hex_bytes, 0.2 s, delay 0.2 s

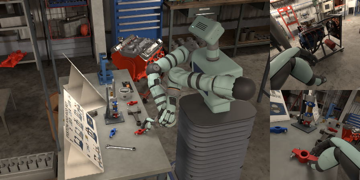R 33 1059 1244, -50 86 -11, -35 -8 93, 10, tips 13 28 104, 20 51 105, 5 51 105. L 99 739 929, -47 88 -9, -21 -1 98, 38, tips 13 -14 105, 20 -65 105, 5 -64 106. Base. Camera 1074, -1 53 85, 100 2 0

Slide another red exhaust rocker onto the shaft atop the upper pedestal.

97786770D8A48166FBFFF800800800800800800800800800800800800800800800871800800800800800800800800800800800800
